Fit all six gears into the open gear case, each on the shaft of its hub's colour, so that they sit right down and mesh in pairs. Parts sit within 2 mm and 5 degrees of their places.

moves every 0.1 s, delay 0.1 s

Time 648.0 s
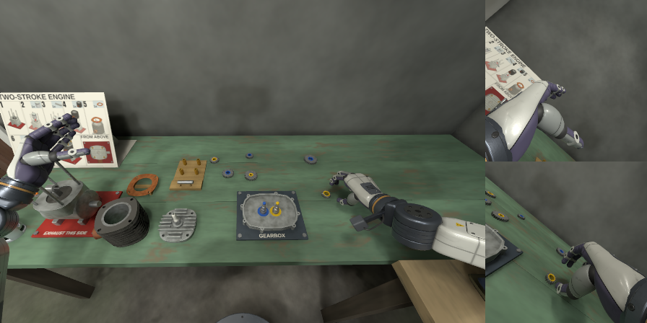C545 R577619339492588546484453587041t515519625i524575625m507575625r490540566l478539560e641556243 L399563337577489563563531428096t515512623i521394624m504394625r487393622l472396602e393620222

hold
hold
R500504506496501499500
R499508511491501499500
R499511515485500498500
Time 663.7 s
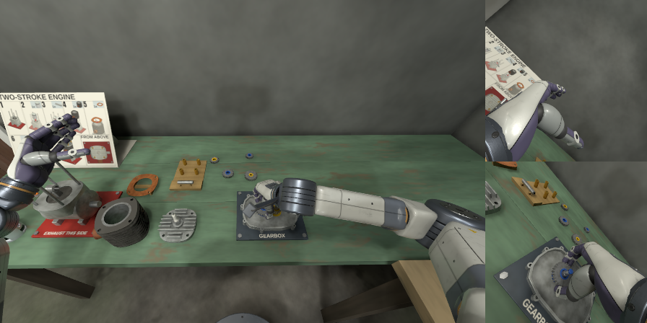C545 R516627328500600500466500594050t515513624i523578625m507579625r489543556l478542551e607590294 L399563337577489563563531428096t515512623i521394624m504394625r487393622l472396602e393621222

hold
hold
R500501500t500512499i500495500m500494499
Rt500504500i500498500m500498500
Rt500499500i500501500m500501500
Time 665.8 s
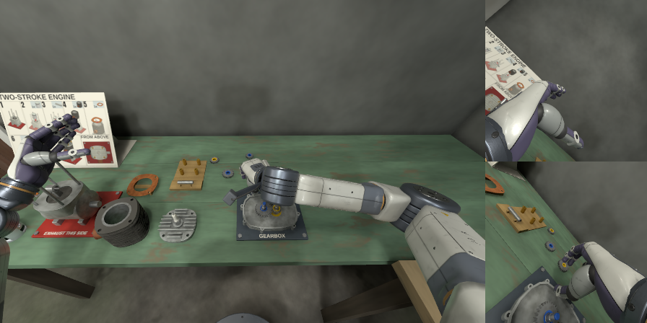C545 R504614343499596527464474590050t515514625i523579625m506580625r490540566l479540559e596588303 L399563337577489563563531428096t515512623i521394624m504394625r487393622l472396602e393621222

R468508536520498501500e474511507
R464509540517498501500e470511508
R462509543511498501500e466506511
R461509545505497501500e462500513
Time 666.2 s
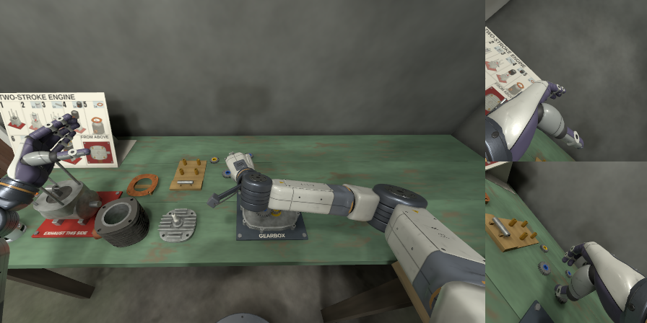C545 R490616358496586551463452579050t515514625i524579625m506579625r490540566l478539559e585592307 L399563337577489563563531428096t515512623i521394624m504394625r487393622l472396602e393621222

R462508546
R463507544500498500500
R470506535
R478504526
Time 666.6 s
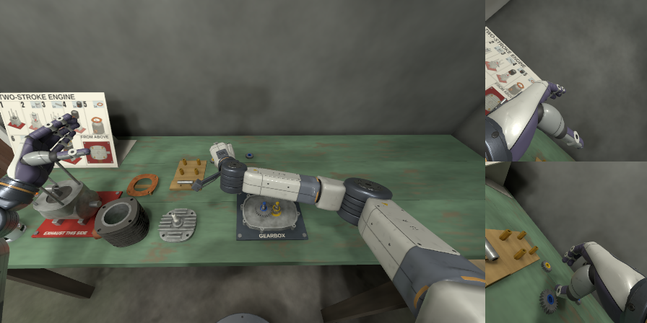C545 R475619376495584554461449576050t515514625i523579625m506579625r490540566l478539559e569592311 L399563337577489563563531428096t515512623i521394624m504394625r487393622l472396602e393620222

R489503514
R496501506
hold
hold
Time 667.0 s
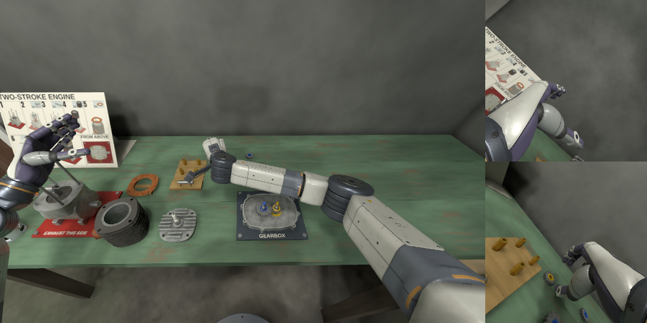C545 R469620383494584554460449576050t515514625i523579625m506579625r490540566l478539559e562591313 L399563337577489563563531428096t515512623i521394624m504394625r487393622l472396602e393621222

hold
R500503505496499500500
R499506510491499500500e495490505
R498508514486500499500e489484508
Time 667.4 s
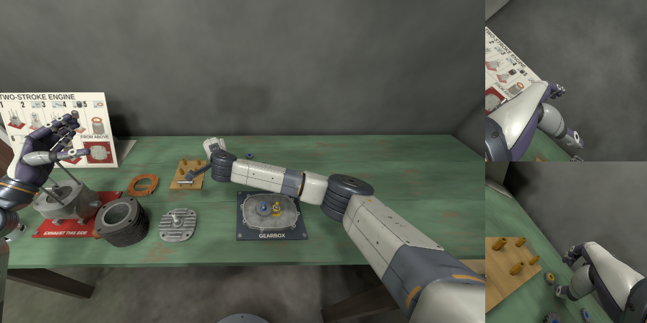C545 R469621384494586551460451577050t515514625i523579625m506579625r490540566l478539559e561591313 L399563337577489563563531428096t515512623i521394624m504394625r487393622l472396602e393621222

R497509515483500498500
R498509514481500498500
R498508513480500498500
R498509512481500498500
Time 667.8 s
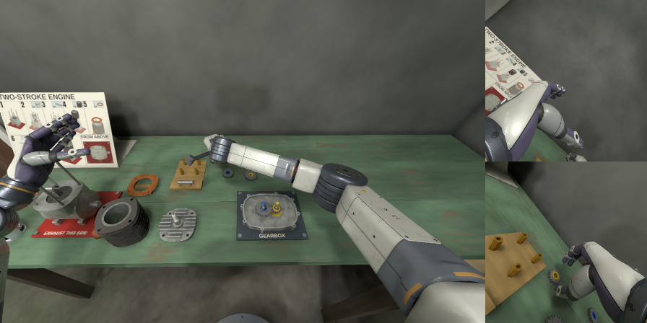C545 R468625389496596529459472587050t515514625i523579625m506579625r490540566l478539559e556584316 L399563337577489563563531428096t515512623i521394624m504394625r487393622l472396602e393621222

R498510511482500498500e474482505
R498511509485500499500e477481504
R499510507488500499500e479483503
R499512504492500499500e484491499
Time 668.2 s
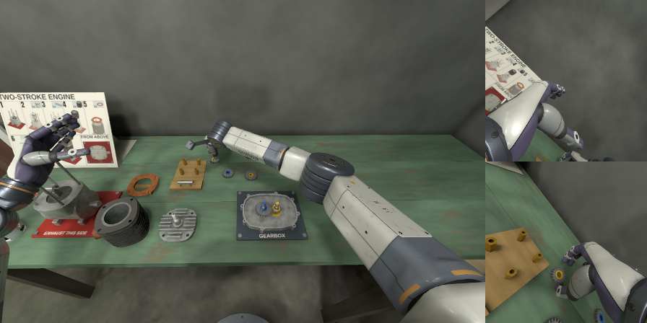C545 R467629392499600506458494591050t515514625i523579625m506579625r490540566l478539559e546578317 L399563337577489563563531428096t515512623i521394624m504394625r487393622l472396602e393621222

R500513502496500500500t500505500i500495500m500495500e491497499
R500513501
R500510500i500495500m500495500
R500505500t500504500i500495500m500495500
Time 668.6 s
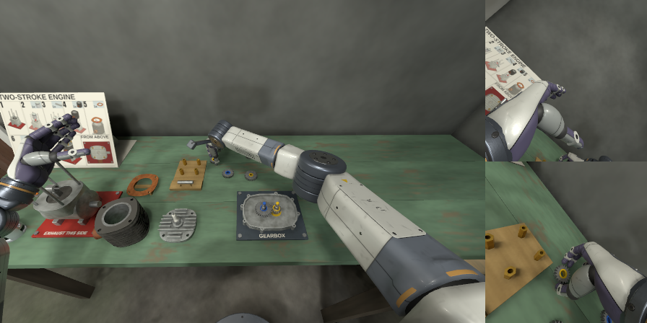C545 R467634393499600501458499591042t515518625i523574625m506575625r490540566l478539559e542576317 L399563337577489563563531428096t515512623i521394624m504394625r487393622l472396602e393621222

Rt501505500i500495500m500495500
Ri500495500m500495500
Rt501502500i500499500m500499500
R500503500t501507498i500498499m500498499r500500499
Rt501513497i499496499m500496498r500500497l501501498
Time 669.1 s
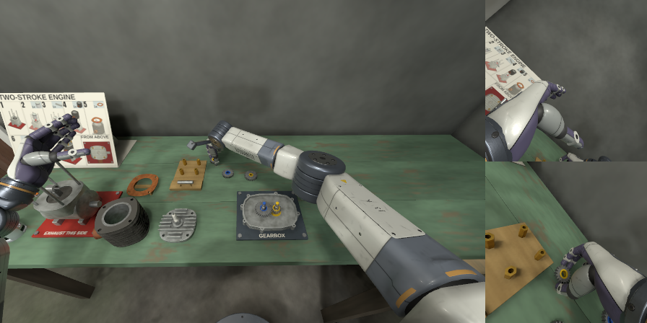C545 R467634393499600501458499591037t515519625i524570626m506571626r490540566l478539559e541576317 L399563338577489563563531428096t515512623i521394624m504394625r487393622l472396602e393621222

Rt501517497i499493499m500494498
Rr500500497l501501497
Rm500493498r500500497
R501498501l500500498
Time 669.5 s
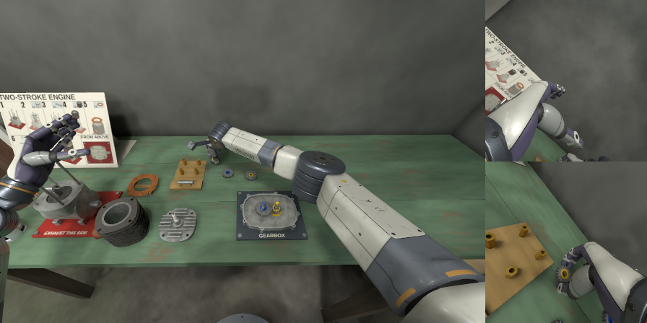C545 R467634393499600501458499591034t514521624i523569625m506571625r490540563l479540557e541576317 L399563338577489563563531428096t515512623i521394624m504394625r487393622l472396602e393621222

R501488500r500500497l500500498
R506478495502501500500t501512497m500494498l500500498
R514470484506501500500t501510499i500496499m500495499r500501497l500501498
R523471475510502500500t501511498i500495499m500494499r500501497l500501498
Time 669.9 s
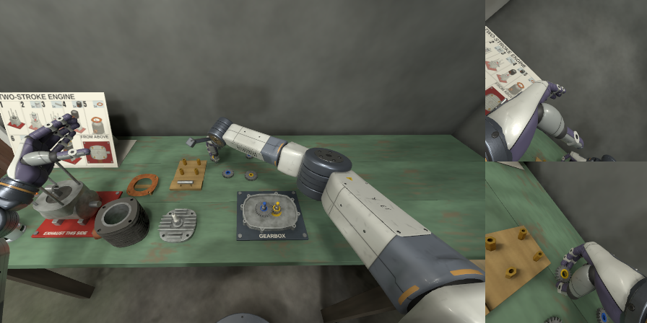C545 R469629391499600502459498591034t515521624i523569626m506571625r490540560l479540554e544575318 L399563337577489563563531428096t515512623i521394624m504394625r487393622l472396602e393621222

R529478467515502501500t501513497m500493498l500501498
R532486462518503501500t501514497i499494498r500501498l500501498e561503494
R533492459519503502500t501514497m499492497
R534494459519503501500r499501499
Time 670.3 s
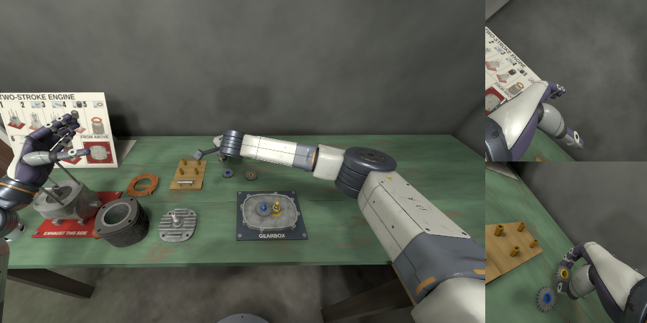C545 R480621379498597524462477590034t515521624i524569625m507571625r490542557l478541552e567574318 L399563337577489563562531428096t515512623i521394624m504394625r487393622l472396602e393621222

R535494458518503501500r499502499
R537494457513504501500m500493498e540510483
R538493457503504500500e537501485
R538493459493505499500e534493487
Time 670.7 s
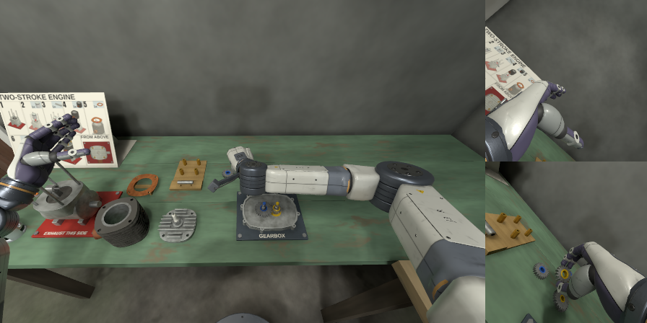C545 R495618363498590544467458584034t515521624i523569625m506570625r490543556l478542551e585579312 L399563337577489563562531428096t515512623i521394624m504394625r487393622l472396602e393621222

R537492462485504499500e532489487
R535493465481504500500e531486487
R535494466479503500500e530484486
R534496466479503500500
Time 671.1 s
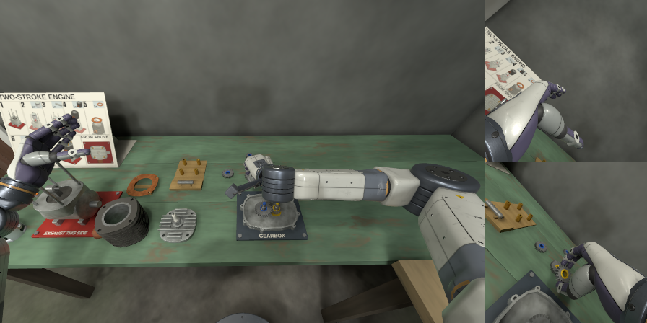C545 R509615347500597526472475593034t515521624i523569625m506570625r490543556l478542551e599576307 L399563337577489563563531428096t515512623i521394624m504394625r487393622l472396602e393621222

R535498465481503501500
R534501465484503501500
R528503470490502500500
R520503479495501500500
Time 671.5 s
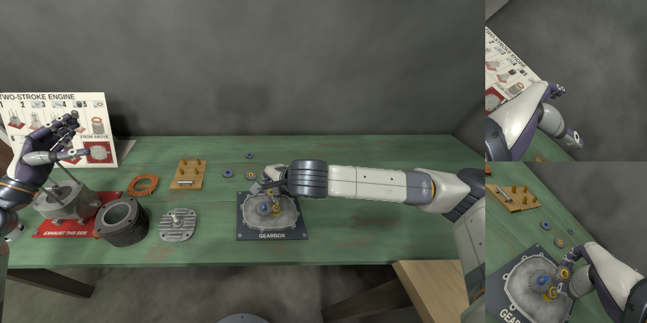C545 R523615333499600503476497597034t515521624i523569625m506570625r490543556l478542551e611571299 L399563337577489563563531428096t515512623i521394624m504394625r487393622l472396602e393621222

R510502490
hold
R500500500499500499500
hold
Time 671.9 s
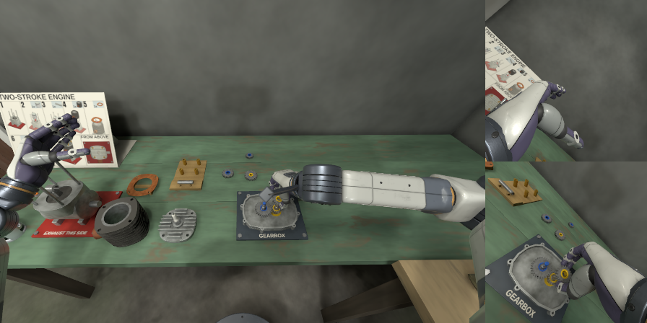C545 R527615329499600500476499597034t515521624i523569625m506571625r490543556l478542551e616571294 L399563337577489563563531428096t515512623i521394624m504394625r487393622l472396602e393620222

hold
R499502499501503499500
R498503499501505498500
R497505499501504498500
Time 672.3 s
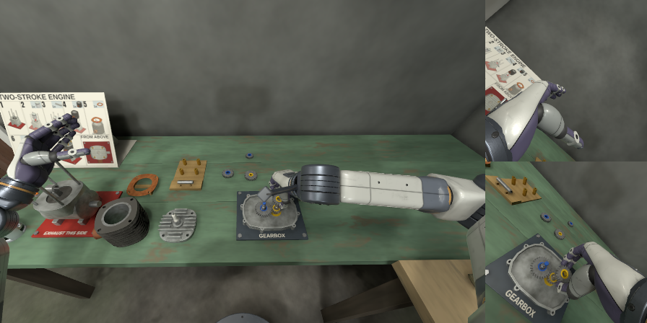C545 R527616329501600501479500598034t515521624i523569625m506571625r490543556l478542551e616571295 L399563337577489563563531428096t515512623i521394624m504394625r487393622l472396602e393621222

R499505500
R500506500
R500506500
R500507500
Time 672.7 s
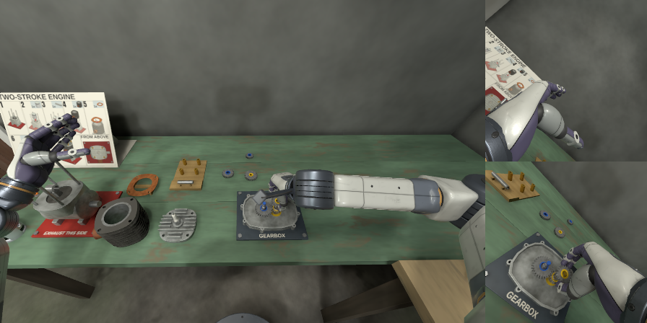C545 R526618329502600501481499598034t515521624i523569625m506571625r490543556l478542551e614573297 L399563337577489563563531428096t515512623i521394624m504394625r487393622l472396602e393620222

R500509500e501501499
R500510500
R500510500
R500510499
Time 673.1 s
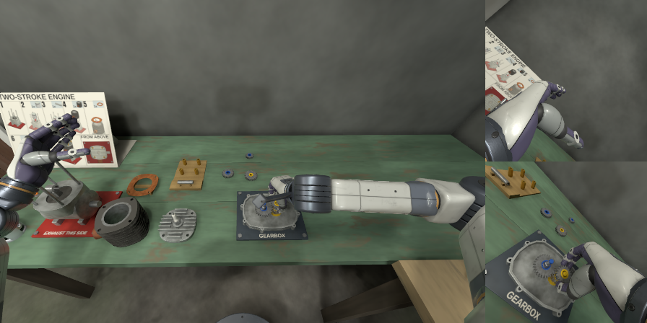C545 R526622329502600501481499598034t515521624i523569625m506571625r490543556l478542551e614574296 L399563337577489563563531428096t515512623i521394624m504394625r487393622l472396602e393620222

R500509500
R500506500
R500503500
R500501500
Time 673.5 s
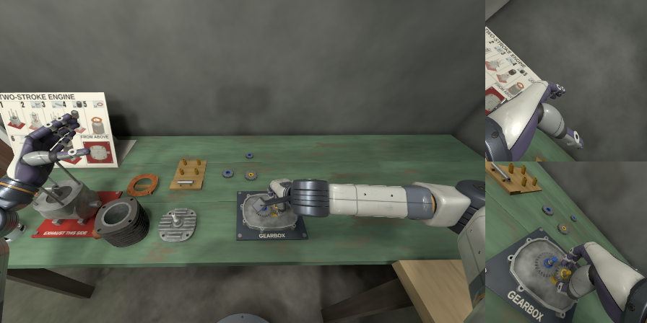C545 R526625328502600501481499598034t515521624i523569625m506571625r490543556l478542551e614576296 L399563337577489563563531428096t515512623i521394624m504394625r487393622l472396602e393621222

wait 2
Rt500507499i500497500m500496499
Rt500499500i500499500m500499500
Rt500498500i500502500m500502500
R500501500t500496500i500504500m500504500
Ri500505500m500505500
Ri500504500
